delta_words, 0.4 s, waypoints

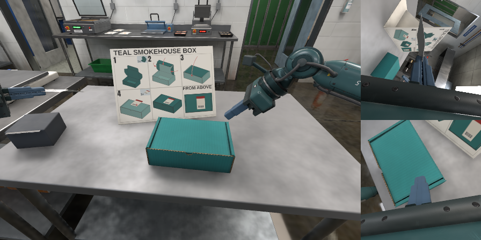R 146 269 404, -57 79 24, 41 1 91, 0. L -407 207 433, 71 20 67, 1 -96 28, 0. Base. Head 5 36. Camera 412, 0 58 81, 100 0 0

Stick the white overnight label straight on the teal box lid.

R right 0 open 1 L right 162 down 16 near 8 tipaway 3 cw 3 close 1 B500500500
